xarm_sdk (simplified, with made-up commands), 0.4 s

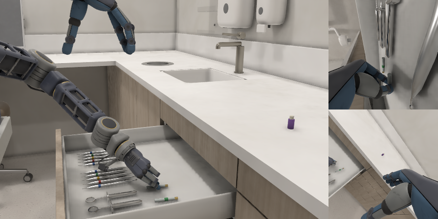R 497 -109 1008, 0 0 -100, 100 0 0, 81, tips 13 -10 103, 18 89 104, 3 90 105, -11 90 102. L 666 122 601, 69 -10 -72, 0 99 -14, 0, tips 11 -29 105, 14 -46 106, 5 -37 58, -9 -35 52. Camera 433 -660 1053, 30 91 -27, 95 -31 0
right.set_servo_cartesian([497.4, -109.1, 1007.7, -179.9, 0.0, 90.0])
right.set_gripper_position(850)
right.move_thumb(12.5, -10.3, 103.3)
right.move_index(17.8, 89.0, 104.3)
right.move_middle(3.3, 89.6, 105.3)
right.move_ring(-10.6, 89.9, 102.2)
left.set_servo_cartesian([666.0, 121.6, 600.7, -168.7, 42.7, -172.1])
left.set_gripper_position(0)
left.move_thumb(10.7, -29.3, 104.8)
left.move_index(14.1, -46.2, 106.3)
left.move_middle(5.2, -36.9, 58.2)
left.move_ring(-8.5, -34.6, 51.8)

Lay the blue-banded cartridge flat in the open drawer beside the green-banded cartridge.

right.set_servo_cartesian([497.2, -109.2, 1007.7, -180.0, 0.0, 90.0])
left.set_servo_cartesian([666.1, 122.3, 598.2, -168.8, 42.7, -172.1])
left.set_gripper_position(4)
left.move_thumb(11.5, -32.9, 103.7)
left.move_index(14.4, -42.7, 105.1)
left.move_middle(5.2, -36.9, 57.7)
left.move_ring(-8.5, -34.7, 51.8)
